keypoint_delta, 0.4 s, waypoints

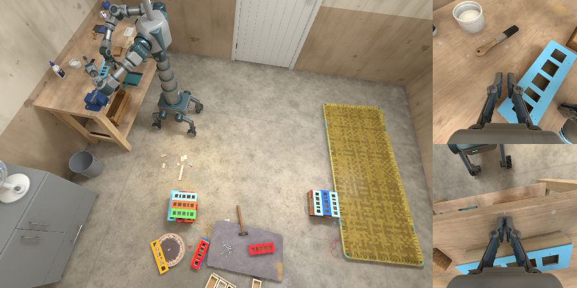R -899 1461 1420, 0 100 0, -34 0 -94, 4. L -1062 1402 1379, -40 69 60, 83 0 55, 10. Base. Camera 2316, 0 90 43, 100 0 0

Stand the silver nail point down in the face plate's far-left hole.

R502508500501500504498500496 L500500500
